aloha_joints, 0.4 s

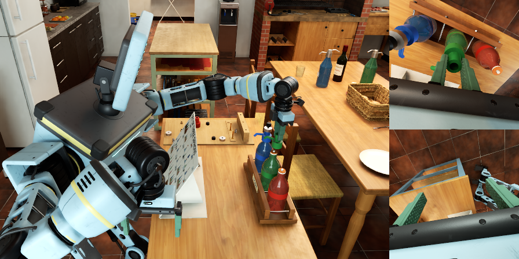R joints 131 57 -72 111 110 -116 -51, 421 -298 359, 0 -1 -100, -94 -34 0, 110. L joints 128 41 -87 59 92 -103 51, 621 386 287, 1 0 -100, 55 -83 1, 24. Torso joints 412. Base. Camera 699 -749 941, -31 80 -50, 93 37 2
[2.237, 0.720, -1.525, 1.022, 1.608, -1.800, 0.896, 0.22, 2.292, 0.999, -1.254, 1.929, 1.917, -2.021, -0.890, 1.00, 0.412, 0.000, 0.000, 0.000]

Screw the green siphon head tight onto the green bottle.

[2.232, 0.725, -1.523, 1.032, 1.608, -1.796, 0.903, 0.00, 2.292, 1.000, -1.254, 1.930, 1.918, -2.021, -0.890, 1.00, 0.412, 0.000, 0.000, 0.000]
